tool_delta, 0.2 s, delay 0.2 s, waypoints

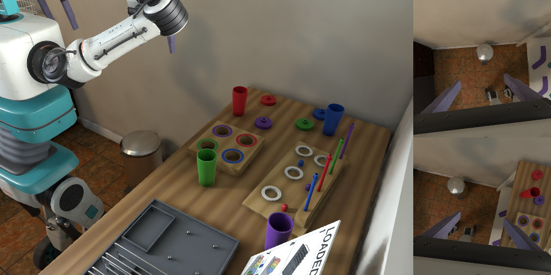R -178 431 1081, 8 98 16, 88 1 -48, 128. L -599 440 1324, 13 98 13, 87 -4 -49, 128. Base. Camera 1578, 0 62 79, 100 -1 0

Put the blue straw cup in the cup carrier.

R499500499500500500500 L498500499500500500500 B510500471
